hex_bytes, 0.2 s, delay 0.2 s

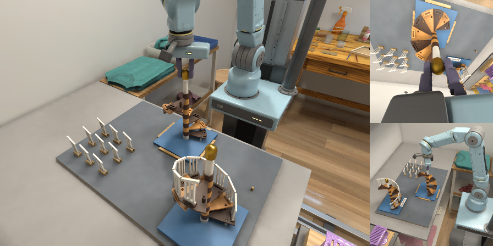R -12 279 573, 1 100 0, 98 -1 -18, 22. Base. Camera 566, -1 64 77, 100 1 0

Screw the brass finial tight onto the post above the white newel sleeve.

8178008007FD7EFA0FFE7800800800
